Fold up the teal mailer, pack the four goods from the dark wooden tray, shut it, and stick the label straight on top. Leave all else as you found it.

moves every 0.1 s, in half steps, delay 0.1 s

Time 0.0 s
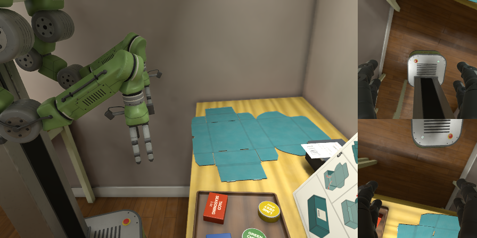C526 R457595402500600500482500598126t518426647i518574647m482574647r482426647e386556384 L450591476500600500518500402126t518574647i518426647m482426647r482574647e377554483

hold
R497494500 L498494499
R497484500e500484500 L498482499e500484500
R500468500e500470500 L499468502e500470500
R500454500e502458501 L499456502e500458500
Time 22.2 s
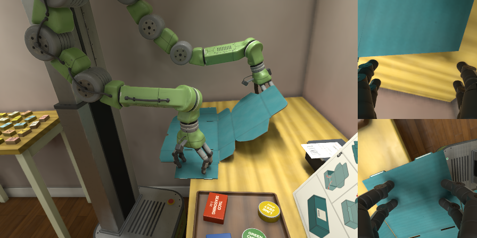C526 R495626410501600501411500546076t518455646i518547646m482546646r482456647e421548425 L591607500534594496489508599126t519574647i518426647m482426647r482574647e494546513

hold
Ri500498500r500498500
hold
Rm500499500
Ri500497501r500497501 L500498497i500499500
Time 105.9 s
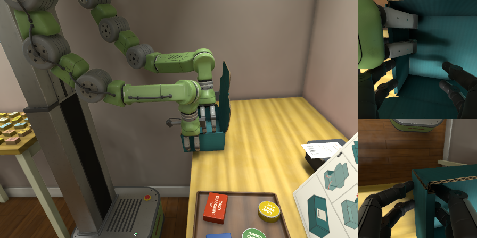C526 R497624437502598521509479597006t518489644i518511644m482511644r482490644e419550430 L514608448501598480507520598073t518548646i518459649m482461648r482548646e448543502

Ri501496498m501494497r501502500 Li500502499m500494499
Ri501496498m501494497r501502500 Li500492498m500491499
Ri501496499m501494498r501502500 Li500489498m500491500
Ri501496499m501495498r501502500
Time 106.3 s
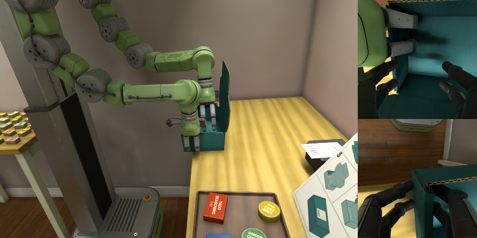C526 R497624437502598520509480597006t518488644i518511644m482511644r482489644e419550430 L514607448501598481507519598073t518548646i518459648m482456647r482548646e448543502

Ri501496499m501494498r501502500 Li500495499
Ri501496499m501494498r501502500
Ri501496499m501494498r501502500 L500500503
Ri501496499m501494498r501502500
Ri501496499m501494498r501502500 L500500503
Ri501496498m501494498r501502500
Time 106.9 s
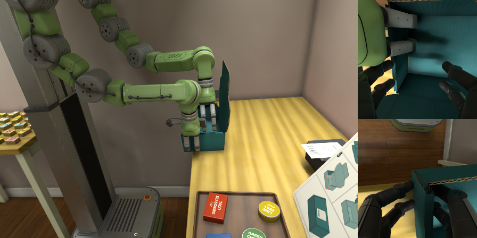C526 R497624437502598520509479597006t518488644i518511644m482511644r482489644e419550430 L515607448502598481507519598080t518548646i518452647m482452647r482548646e449543502

Ri501496498m501494497r501502500
Ri501496498m501494497r501502500 L500502503
Ri501496499m501494498r501502500 L503508505498498499500
Ri501496499m501494498r501502500 L504514508
Ri501496499m501494498r501502500 L499522510
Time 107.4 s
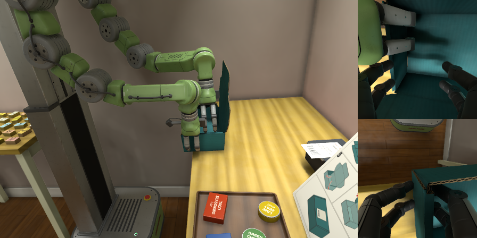C526 R497624437502598520509479597006t518488644i518511644m482511644r482489644e419550430 L515608449502598481507519598080t518548646i518452647m482452647r482548646e449543502

Ri501496498m501494497r501502500 L495528512
Ri501496498m501494497r501502500 L491536514
Ri501496499m501494498r501502500 L488544514m500502500
Ri501497499m501495498r501503500 L487550515i500507502m500505500
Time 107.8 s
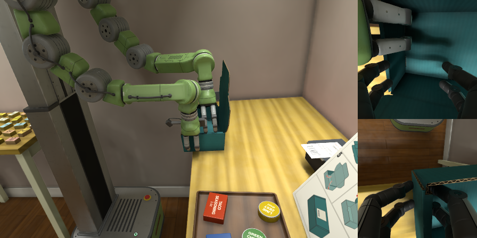C526 R497624437503598520509480597006t518488644i518510644m482511644r482489644e420550430 L516610450503597477507523597086t518548646i518446645m482447646r482548646e448544504

Ri501497499m501495498r501503500 L486552514i500510503m500508501
Ri501498499m501495498r501503499 L485548511i500515503m500512501
Ri501498499m501496498r501503499 L484546510i500519504m500516502
Ri501498499m501496498r501503499 Li500522504m500519502
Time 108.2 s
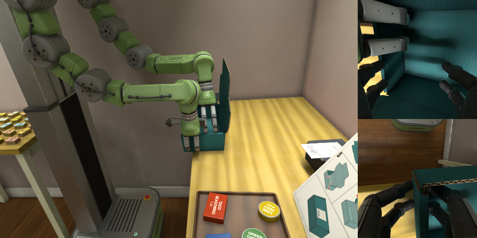C526 R497624437503598520509480597006t518487644i518510644m482510644r482488644e420550430 L516611451503596473507527596093t518548646i518439644m482440645r482548646e448545506

R499504502i501498499m501496498r501503500 Li500525504m500521502
Ri501498499m501496498r501503500 Li500527504m500523502
Ri501497499m501495498r501503500 L486540507i500529503m500525501
Ri501497499m501495498r501503500 L487528503i500530503m500525501
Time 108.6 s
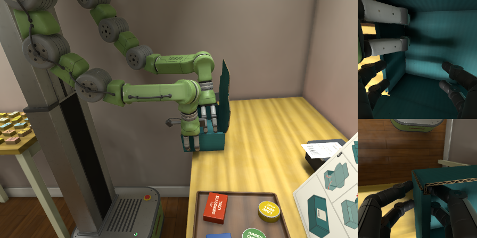C526 R497624437503598520509480597007t518488644i518510644m482511644r482489644e420550430 L516611451502596472507528596088t518548646i518444645m482446646r482548646e448545506

Ri501497499m501495498r501503500 L491516498i500529502m500524500
Ri501496499m501494498r501502500 L495504496i500528502m500522500
Ri501496498m501494497r501502499 L498496499
Ri501496498m501493497r501501500 L500486500m500495500
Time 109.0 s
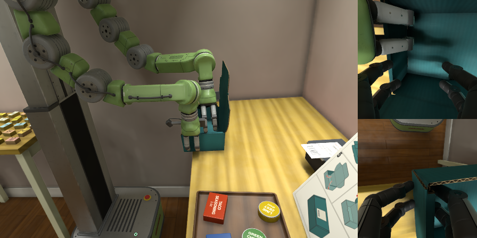C526 R497624437502598521509479597006t518488643i518511644m482511644r482489644e420550430 L515609449501597476506524597079t518548646i518453648m482466646r482548646e448544504

Ri501495498m501493497r501501500 L499482502i500520499m500486500
Ri501496498m501494497r501501500 L498484499i500495499m500485500
Ri501496498m501494497r501502500 Li500483499m500490500
Ri501496499m501494498r501502500 Li500481499
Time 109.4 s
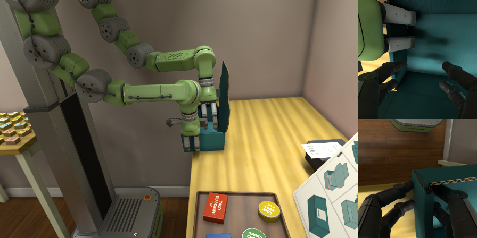C526 R497624437502598520509479597006t518488643i518511644m482511644r482489644e419550430 L516606449502598480507520598063t518548646i518469647m482455647r482548647e449543503

Ri501496499m501494498r501502500 Li500487499
Ri501496499m501494498r501502500 L501494508i500492499m500498500r500501500
Ri501496498m501494497r501502500 L506472539t500506500i500490500m500493500r500506500
Ri501496498m501494497r501502500 L509450570t500512500i500487500m500488500r500512500
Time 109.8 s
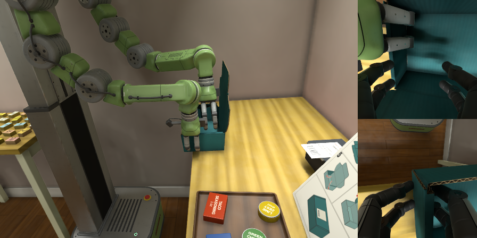C526 R497624437502598521509479597006t518488643i518511644m482511644r482489643e419550430 L516605451502598481507519598080t518548646i518452646m482452647r482548647e449543503

Ri501496498m501494497r501502500 L510444584500502500500t500513500i500486500m500486500r500514500
Ri501496499m501494498r501502501 L511448590t500510500
Ri501496499m501494498r501502501 L510462594
Ri501496499m501494498r502502500 L507478597
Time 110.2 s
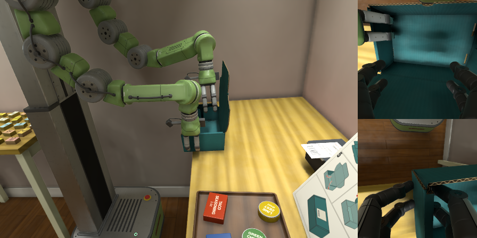C526 R497624437502598520509479597006t518488643i518511644m482511644r482489644e419550430 L518594469503598480508520598108t518562646i518438647m482438647r482562647e447545511

Ri502496499m501494498r502502500 L507492600499500502500t500500501
Ri502496498m501493497r502502500 L507506600t500499500
Ri502496498m502493497r502501500 L507526597499500502500t500499500
Ri502496498m502493497r502501500 L506542586497500500500
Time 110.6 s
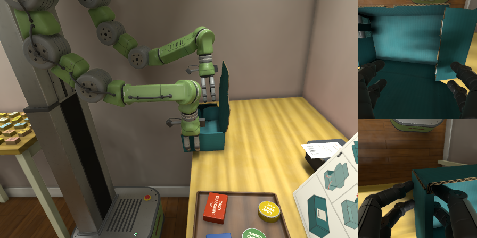C526 R497624437502598520509479597006t518488644i518511644m482511644r482489644e419550430 L520593490502598479508521597109t518563647i518437647m482437647r482563647e445547520

Ri502496499m502494498r502502500 L503552568
Ri502496499m502494497r502502500 L501558548498500499500
Ri502496499m502494497r502502500 L500560521498500499500
Ri502496498m502494497r502502500 L500554503497500500500
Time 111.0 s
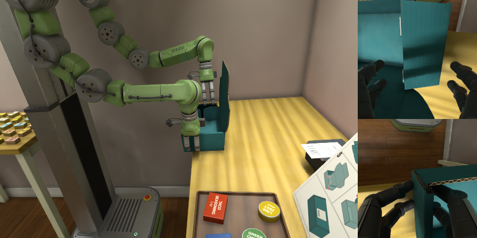C526 R497624437502598520509480597006t518488644i518510644m482511644r482489644e419550430 L521607503502597476508523597109t518563647i518437647m482437647r482563647e443550526

Ri502496498m502494497r502502500 L498532499
Ri502496498m502494497r502502500 L497510500
Ri502496499m502494498r502502500
Ri502496499m502494498r502502500
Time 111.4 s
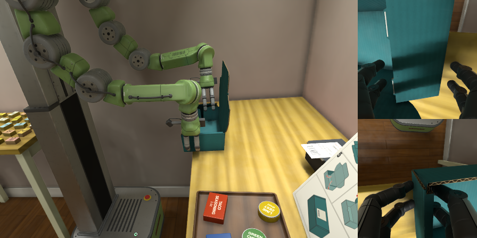C526 R497624437502598520509480597006t518488644i518510644m482511644r482489644e419550430 L521611503501597476508524597109t518563647i518437647m482437647r482563647e443551526

Ri502496499m502494498r502502500
Ri502496498m502494497r502502500 Li500501500r500499500
Ri502496498m502494497r502502500 L499496489t500494500i500506500m500506500r500494500
Ri502496498m502494497r502502500 L496492473t500489500i500512500m500511500r500488500
Ri502496499m502494498r502502500 L496490465t500489500i500512500m500511500r500488500
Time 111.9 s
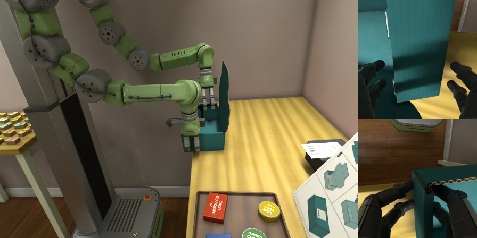C526 R497624437502598520509480597006t518488644i518510644m482511644r482489644e419550430 L521611502502597476508524597107t518562647i518439647m482438647r482562647e443551526

Ri502496499m502494498r502502500 L496490465497500500500t500501500i500512500m500511500r500501500
Ri502496499m502494498r502502500 L497490466494500500500t500508500i500512500m500511500r500504500
Ri502496498m502494497r502502500 L498490472494498500500i500512500m500511500
Ri502496498m502494497r502502500 L497492479494500500500t500504500i500505500m500510500
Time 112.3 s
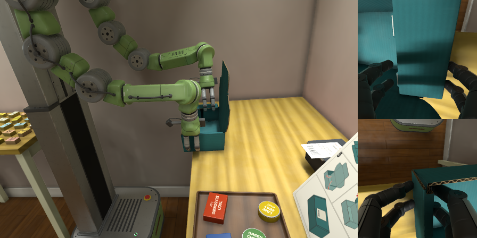C526 R497624437502598520509480597006t518488644i518510644m482511644r482489644e419550430 L520609494502596474507526596088t518560647i518455647m482454647r482558646e443550523

Ri502496498m502494497r502502500 L497496482i500505500m500505500
Ri502496498m502494497r502502500 L499498486497500500500t500493500i500502500m500501500r500497501
Ri502496498m502494497r502502500 L499500492497500500500t500481501i500517498m500515498r500480502
Ri502496498m502494497r502502500 L498500499t500470499i500531492m500530493r500463499
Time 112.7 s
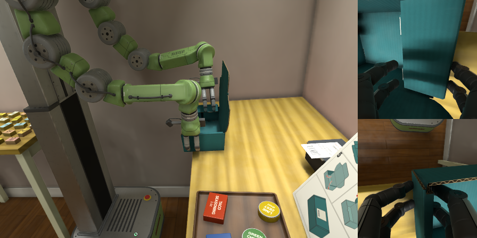C526 R497624437502598520509480597006t518488644i518510644m482511644r482489644e419550430 L520608491501596472507528596084t518561647i518461647m482460647r482560646e444550523

Ri502496499m502494498r502502500 L497500503t500468497i500537488m500537489r500456495
Rt499502499i502496499m502494498r502502500 L498500506i500525491m500526491r500468495
Ri502497499m502496498r502503499 L494504500t500474493i500522493m500522492r500468490
Ri502498499m502497499r502504499 L493510496502500501500t500483496i500507501m500507500r500480494
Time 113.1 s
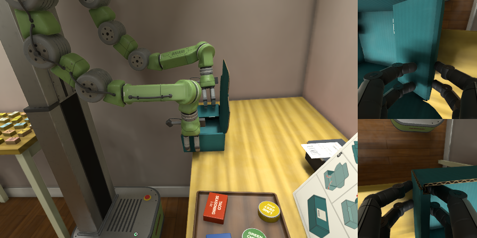C526 R497624437502598520509480598006t518487644i518509644m482509643r482487644e419550430 L521608492502596472507528596022t518532646i518494638m482494638r482530646e444550523

Rt500504499i502499499m502497499r502505499 L492516494504500501500t500492499i500499505m500498505r500490497
Ri502499500m502498500r502506500 L494520492507500501500t500498500i500493505m500493505r500498500
Ri502499500m502498499r502505500 L492524491508500499500t500500501i500491505m500491505r500502501
Ri502499500m502497499r502505500 L494526492508500499500t500501501i500492504m500490504r500502501
